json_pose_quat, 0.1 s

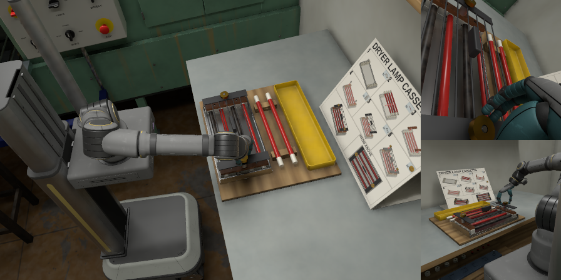R 490 -164 99, -1 -1 -100, 54 84 -1, 35, tips 13 15 104, 20 63 105, 6 63 105. Base. Camera 460 -816 1009, -6 63 -78, 99 -8 -13
{"arm": {"position": [0.490, -0.164, 0.099], "rotation": [0.002, -0.281, -0.960, 0.005], "gripper": 0.035, "thumb": [0.013, 0.015, 0.104], "index": [0.020, 0.063, 0.105], "middle": [0.006, 0.063, 0.105]}, "base": [0.000, 0.000, 0.000]}

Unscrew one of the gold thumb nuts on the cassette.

{"arm": {"position": [0.488, -0.163, 0.099], "rotation": [0.000, -0.556, -0.831, 0.001], "gripper": 0.036}}
